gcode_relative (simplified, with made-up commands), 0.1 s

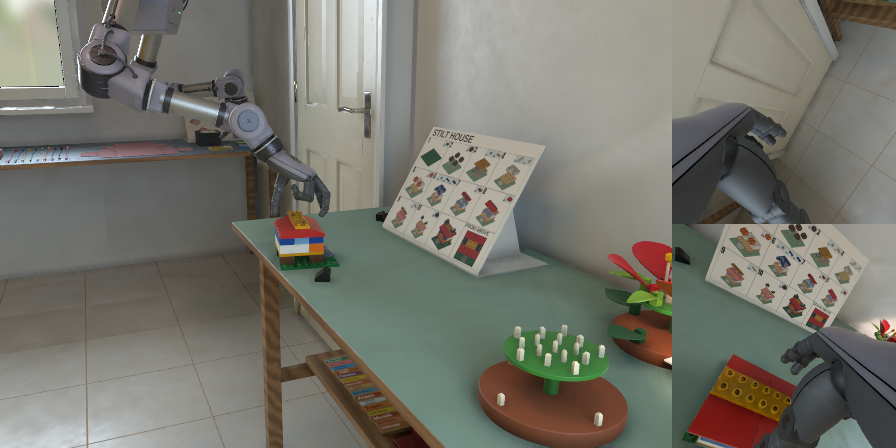R 386 -520 117, 0 0 -100, 100 -6 0, 91, tips 15 -7 124, 26 102 125, 5 96 126, -11 40 66, -27 38 58. L 218 358 152, -47 26 -85, -88 -3 48, 96, tips 15 12 123, 26 -105 124, 5 -106 125, -16 -106 122, -39 -101 104. Base. Camera 314 -1789 428, 12 96 -26, 99 -12 0

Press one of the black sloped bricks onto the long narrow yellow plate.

T1 G91 G1 X0.0 Y0.0 Z0.0 A0.0 B0.0 C0.0 S96.0
T1 M100 (index) 0.2 1.4 -0.6
T1 M100 (middle) 0.0 3.0 0.3
